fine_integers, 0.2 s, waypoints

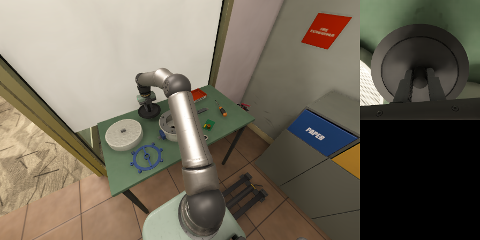R 696 -49 108, 0 0 -100, -1 -100 0, 21. Base. Camera 2 110 723, 59 -34 -73, -50 -86 0
69627,-4858,10835,31401,-103,19,2134,0,0,0

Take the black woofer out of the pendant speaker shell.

69588,-4838,8533,31385,-99,65,0,-1,2,1
